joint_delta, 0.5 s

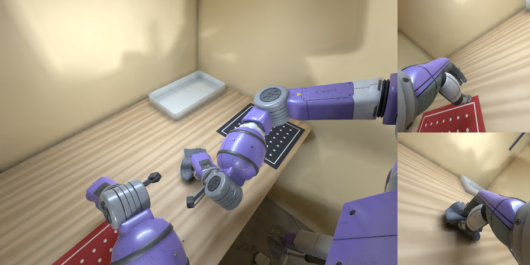R joints 90 -4 -107 91 22 -113 127, 458 66 36, 27 -15 -95, 83 -47 31, 6, tips 15 37 124, 21 58 126, 4 60 124, -12 56 122. L joints 40 34 -6 108 20 -74 24, 552 312 85, 14 2 -99, -98 -16 -14, 35, tips 15 -21 124, 21 -72 126, 4 -71 125, -13 -73 121. Torso joints 441. Base. Camera 233 324 596, 44 -53 -72, -76 -66 2

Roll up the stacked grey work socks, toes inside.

R545634659498663615391494t502519493i499485494m500496499r500498499 L501501501502501498500499t500500500i500500500 T499 B500500500
